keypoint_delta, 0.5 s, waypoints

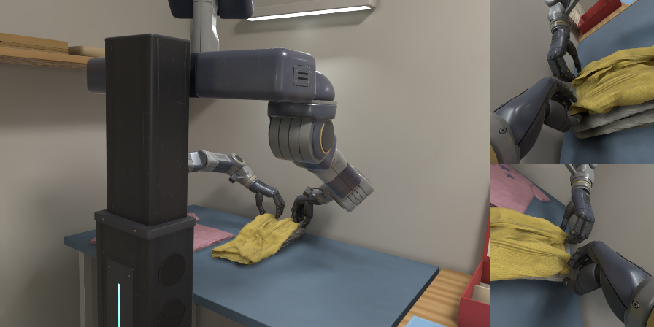R 211 424 1420, -13 97 20, -53 -24 82, 26, tips 15 26 124, 21 67 125, 4 68 125, -13 68 122, -28 70 109. L 113 424 1488, 23 97 -7, -92 24 30, 27, tips 15 -26 124, 21 -68 126, 4 -67 126, -12 -68 122, -28 -70 109. Base. Camera 484, 1 16 99, 100 -4 0

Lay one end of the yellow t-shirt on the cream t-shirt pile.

R501495500499502497495499504t500498500i500502500m500502500r500502500l500502500 L498496501498502501507498498t499502500i500498500m500498500r500498500l500498500 B500500500
